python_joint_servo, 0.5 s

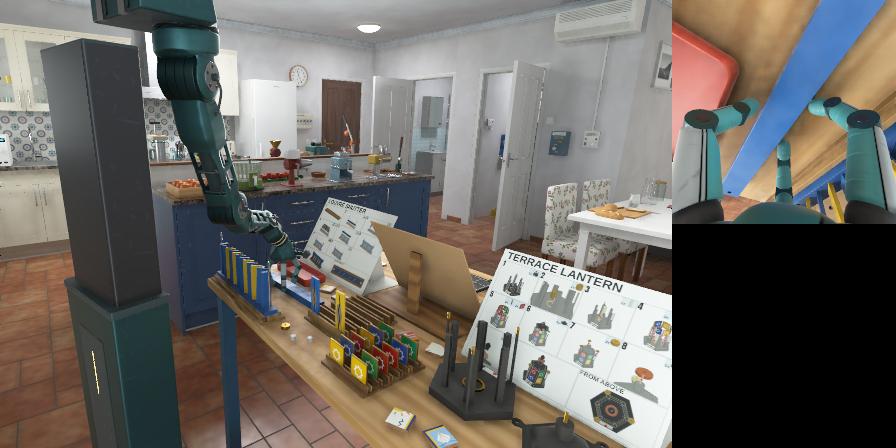R joints -27 18 57 -33 -48 -125, 488 161 26, -1 0 -100, -98 20 1, 67, tips 0 -42 153, 36 21 152, -36 21 152. Torso joints 837. Base. Camera -419 -825 589, 75 62 -25, 64 -77 2
arm.servo_j([-0.476, 0.313, 1.002, -0.575, -0.830, -2.178])
arm.gripper.move(0.067)
arm.move_thumb(0.000, -0.042, 0.153)
arm.move_index(0.036, 0.021, 0.152)
arm.move_middle(-0.036, 0.021, 0.152)
torso.move(0.837)
base.move(0.000, 0.000, 0.000)

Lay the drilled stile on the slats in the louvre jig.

arm.servo_j([-0.476, 0.321, 0.967, -0.591, -0.807, -2.155])
arm.gripper.move(0.059)
arm.move_thumb(0.000, -0.036, 0.153)
arm.move_index(0.032, 0.019, 0.152)
arm.move_middle(-0.032, 0.019, 0.152)
